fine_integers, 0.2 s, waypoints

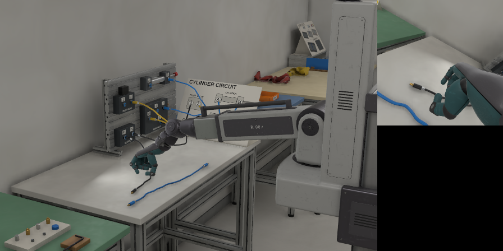R 710 20 49, 2 25 -97, 100 2 2, 11, tips 18 27 103, 17 69 106, 6 36 87, -9 31 78, -18 32 70. Base. Camera -368 1720 809, 44 -86 -27, -89 -46 0
70951,1988,4853,-20771,-21181,-2860,1061,1765,2683,10346,1730,6888,10562,625,3601,8651,-868,3104,7798,-1816,3183,7010,0,0,0

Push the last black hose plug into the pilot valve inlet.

70203,3689,3976,-19604,-21973,-2656,1062,1760,2754,10391,1691,6926,10523,616,3624,8681,-890,3088,7677,-1778,3200,7072,-23,-1,0
